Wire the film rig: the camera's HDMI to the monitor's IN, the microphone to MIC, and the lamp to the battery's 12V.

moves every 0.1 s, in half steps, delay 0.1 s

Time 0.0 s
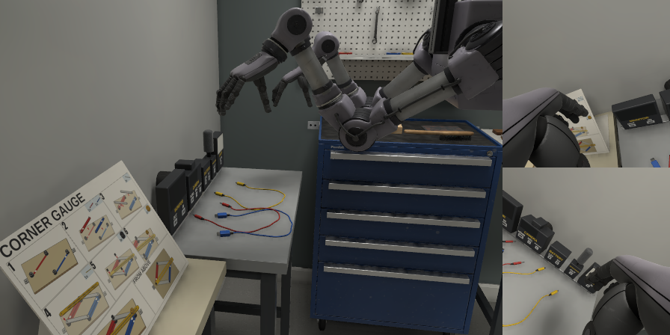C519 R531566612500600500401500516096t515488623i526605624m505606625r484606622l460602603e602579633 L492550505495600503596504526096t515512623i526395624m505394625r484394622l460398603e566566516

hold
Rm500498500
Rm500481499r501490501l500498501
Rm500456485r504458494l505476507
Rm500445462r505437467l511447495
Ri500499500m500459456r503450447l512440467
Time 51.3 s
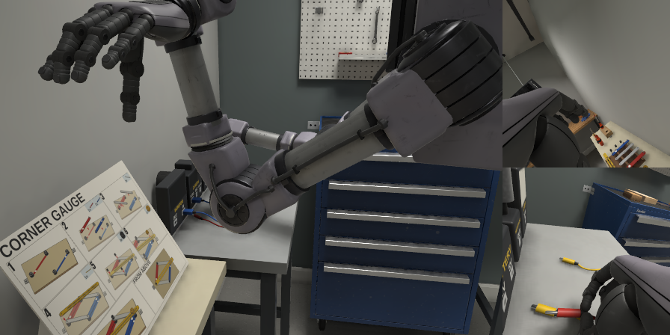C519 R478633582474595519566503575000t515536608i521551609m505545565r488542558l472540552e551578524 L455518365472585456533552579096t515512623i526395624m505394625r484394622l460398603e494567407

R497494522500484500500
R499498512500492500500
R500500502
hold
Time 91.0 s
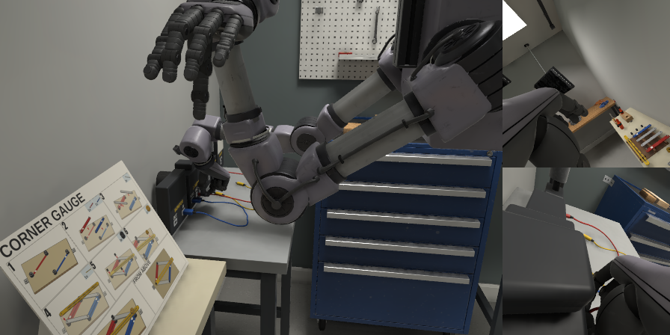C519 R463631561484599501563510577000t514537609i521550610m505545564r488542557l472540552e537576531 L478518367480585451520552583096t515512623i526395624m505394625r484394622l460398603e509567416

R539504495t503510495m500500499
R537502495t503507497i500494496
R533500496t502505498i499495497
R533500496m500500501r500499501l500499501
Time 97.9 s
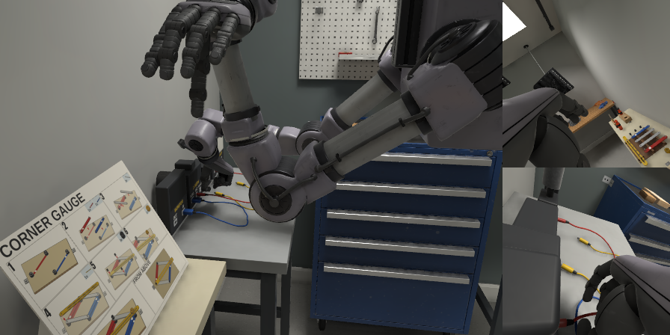C519 R466627568482598501564511576011t515528608i522565610m505544574r489540566l473538559e541578540 L476518375479585452521552582096t515512623i526395624m505394625r484394622l460398603e508567426

B512447467
B512446466
B511449469
B510456473
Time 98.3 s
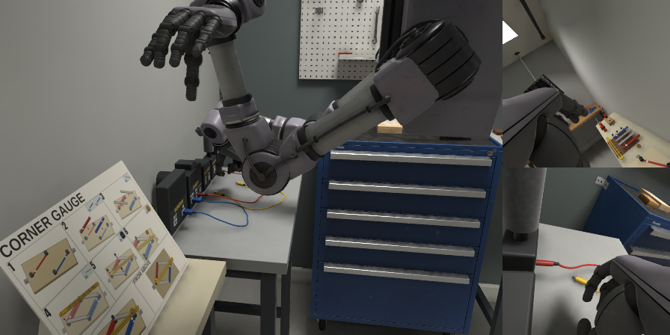C519 R477627604482598503571511570011t515528608i522565610m505544574r489540566l473538559e549578569 L468518410474585454529552580096t515512623i526395624m505394625r484394622l460398603e505567458

B507469481
B504485490
hold
hold
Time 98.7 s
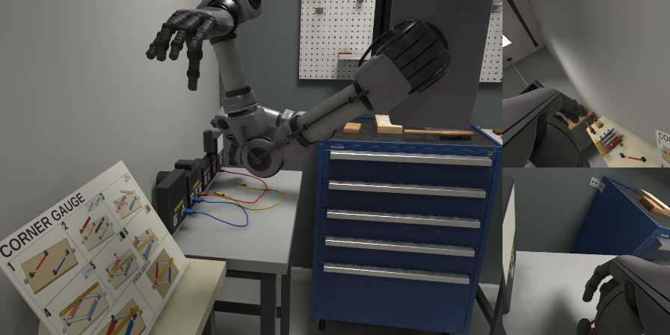C519 R484626622482598504574511566011t515528608i522565610m505544574r489540566l473538559e553578580 L466519429472585455533552579096t515512623i526395624m505394625r484394622l460398603e505567471

R500500498
hold
hold
hold
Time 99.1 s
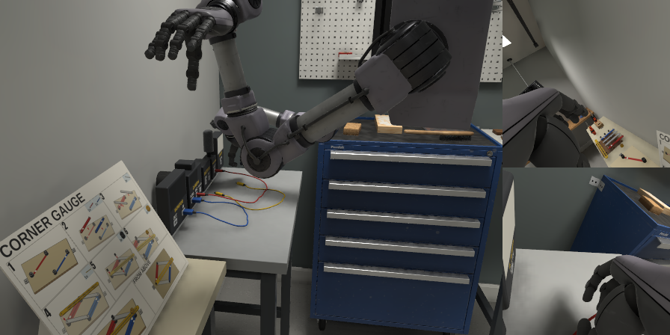C519 R484627621482598504574511566011t515528608i522565610m505544574r489540566l473538559e553578579 L465518428472585455533552579096t515512623i526395624m505394625r484394622l460398603e505567470

R499500496
R496504483502504502500
R492508465506508503500
R487514440507512505500
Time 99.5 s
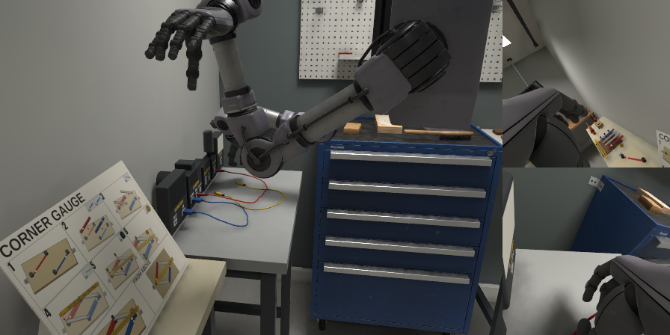C519 R484627620482598504575511566011t515528608i522565610m505544574r489540566l473538559e553578578 L465518428472585455533552579096t515512623i526395624m505394625r484394622l460398603e505567470

R482518421509516507500
R479520411511518507500
R477520406511520507500
R477520408511520507500
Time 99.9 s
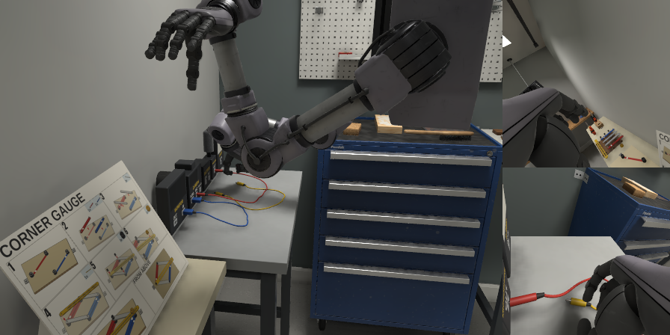C519 R479631602478596515582510556011t515528608i522565610m505544574r489540566l473538559e549581562 L465518428472585455533552579096t515512623i526395624m505394625r484394622l460398603e505567470

R478518415511518507500
R484514435509512505500
R490510454505508505500
R495504479502504502500
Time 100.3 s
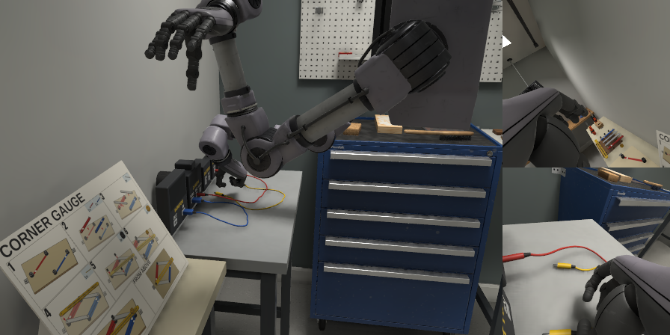C519 R476634587476594524587510548011t515528608i522565610m505544574r489540566l473538559e546579553 L465518428472585455533552579096t515512623i526395624m505394625r484394622l460398603e505567470

R499502494
R500500500
hold
R500502502
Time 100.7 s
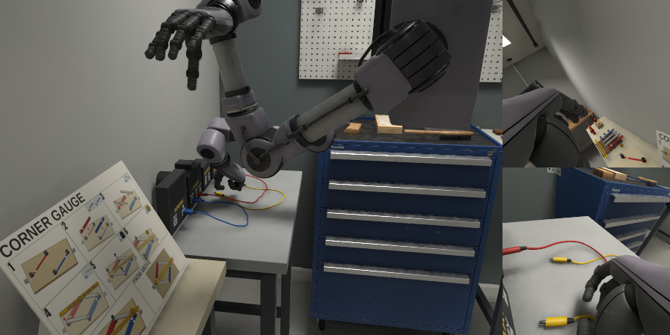C519 R475635584475593525588511546011t515528608i522565610m505544574r489540566l473538559e545579551 L465518428472585455533552579096t515512623i526395624m505394625r484394622l460398603e505567470

R495510505
R491518511
R488526513
R491532509
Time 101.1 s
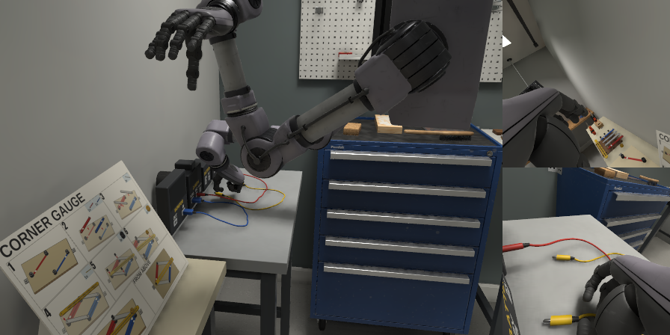C519 R474638586475593525588511546011t515528608i522565610m505544574r489540566l473538559e544577553 L465518428472585455533552579096t515512623i526395624m505394625r484394622l460398603e505567470

R496526503
R498518502
R498510500
hold
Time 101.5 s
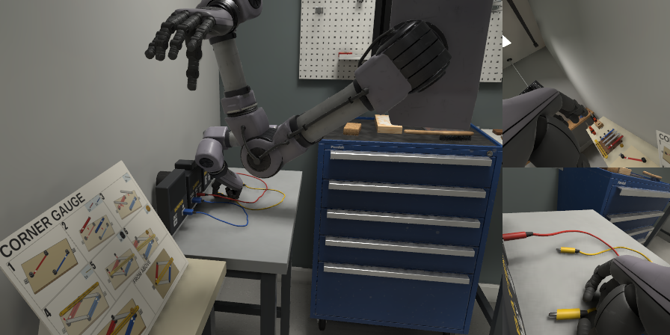C519 R473643586475593525588511546011t515528608i522565610m505544574r489540566l473538559e540573555 L465518428472585455533552579096t515512623i526395624m505394625r484394622l460398603e505567470

R500500500
hold
Rt500503500i500498500
Rt500506500i499495500
R500502500
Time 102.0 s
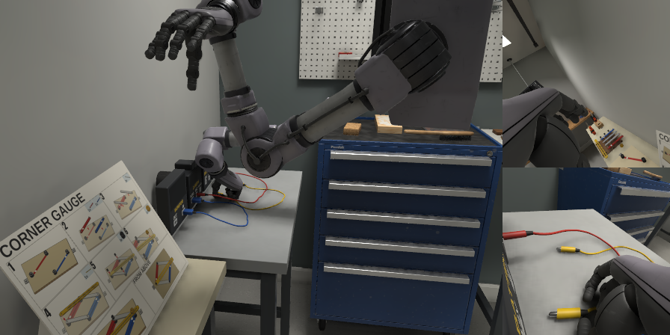C519 R473643586475593525588511546007t515531608i522563610m505544574r489540566l473538559e540573556 L465518428472585455533552579096t515512623i526395624m505394625r484394622l460398603e505567470

Ri499495500
Ri499495500
Rt500501500i499495500
Rt500502500i500495500
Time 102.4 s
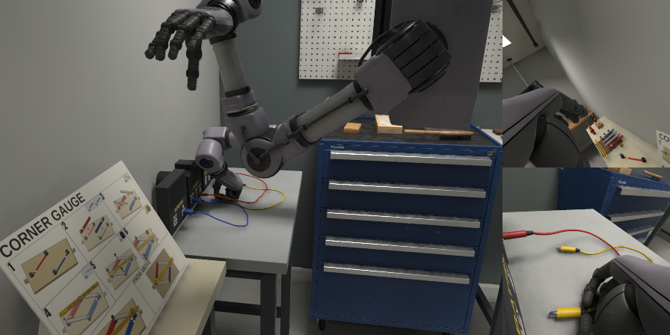C519 R473643586475593525588511546000t515534608i522556609m505544574r489540566l473538559e540573556 L465518428472585455533552579096t515512623i526395624m505394625r484394622l460398603e505567470

Rt500503500i500495500
Rt500504500i500495500
Rt500499500i500499500
R500498500t501504498i500496497
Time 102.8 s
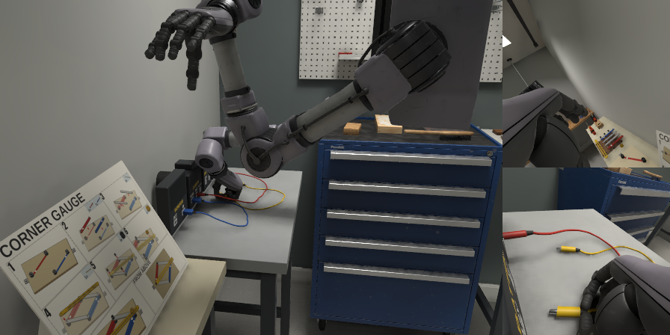C519 R472643586475593525588511546000t515536609i521552610m505544574r489540566l473538559e540573556 L465518428472585455533552579096t515512623i526395624m505394625r484394622l460398603e505567470

R502482502t501507497i500493496m500500497r500500497l500500498
R502464502500498500500t501510496i499491495
R504466502498486500500t501507497i500494497m500500497r500500497l500500497
R503478504498472498500t501507497i499494496m500500497r500500497
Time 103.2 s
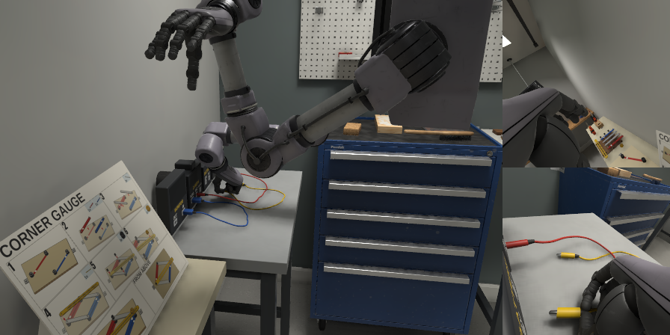C519 R473638587474594524587511548000t515537608i521551609m505544571r489540563l473538557e542575555 L465518428472585455533552579096t515512623i526395624m505394625r484394622l460398603e505567470

R505484505499464496500t502508497i500493496m500500497l500500498
R503484504497462496500t501506497i499495497m500500497r500500497l500500498
R503484504496464498500t501504498i500496498m500500497r500501497l500500498
R503484506498466498500m500500497l500501498
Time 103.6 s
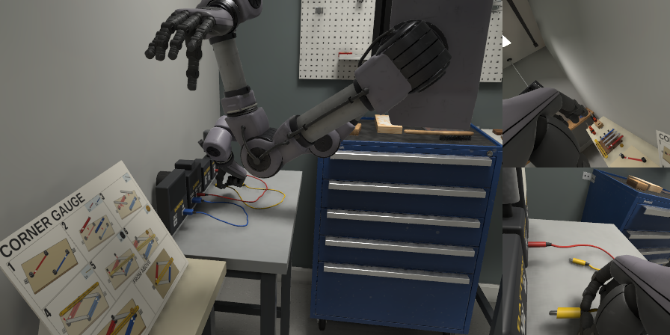C519 R474634587471595513569511571000t515537608i521551610m505544567r489541559l473538554e552584551 L465518428472585455533552579096t515512623i526395624m505394625r484394622l460398603e505567470

R503490504498474498500
R502492502498480498500t501505498m500501499r500501499l500501499
hold
hold
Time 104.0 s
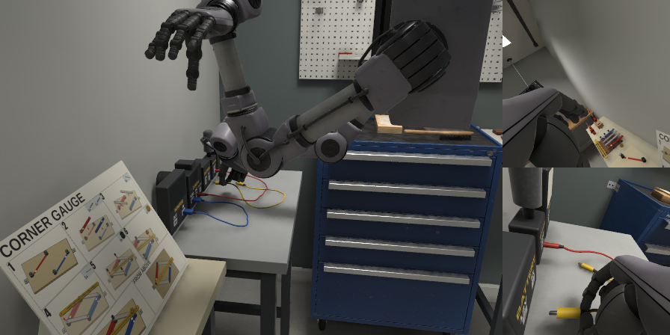C519 R474632588471595508558511581000t515536609i521551610m505544565r488542557l473539553e555587551 L465518428472585455533552579096t515512623i526395624m505394625r484394622l460398603e505567470

hold
hold
R488498502501496506500
R477498505501492510500
R475498505501494508500
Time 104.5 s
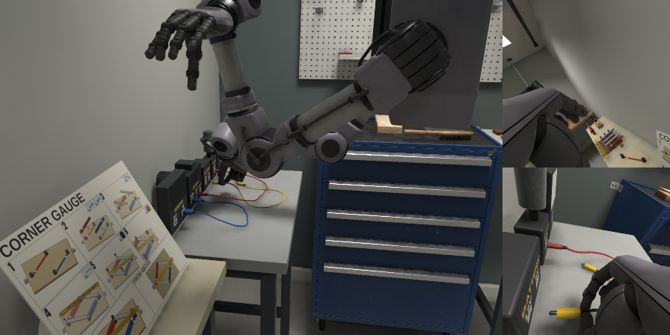C519 R472632588468594507555513583000t515536609i521551610m505545565r488542557l473539553e555587551 L465518428472585455533552579096t515512623i526395624m505394625r484394622l460398603e505567470

R477498505501496506500
R482498502
R486500500
R488498500
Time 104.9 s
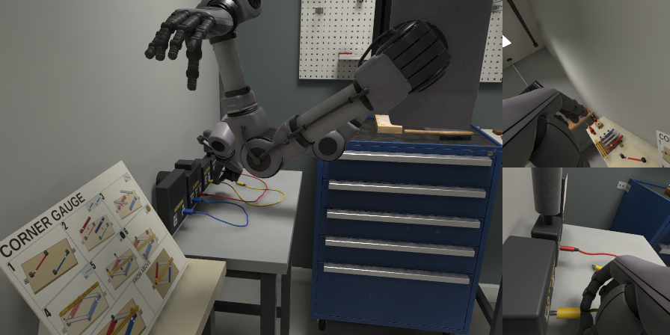C519 R467632589465593507553513584000t515536609i521551610m505545565r488542557l473539553e553585552 L466518428472585455533552579096t515512623i526395624m505394625r484394622l460398603e505567470

R488496500
Rt501506498l500501499
Rt502506497i500494496m500500499
R494498499t502507497i500493496m500500498r500501499l500501499
Rt502508496
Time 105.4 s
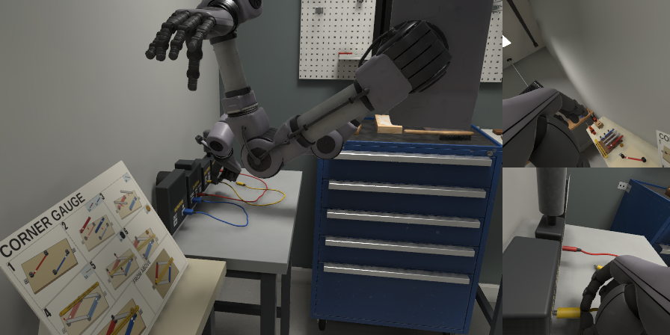C519 R467631589465593507553513584000t515537609i521552610m505545565r488542557l472540552e552584553 L466519428472585455533552579096t515512623i526395624m505394625r484394622l460398603e505567470

Rt502511495i499490494
R488498499t503517490i499484489m500500501
R484496500t504521487i498481485m500500501
R480494499m500500499
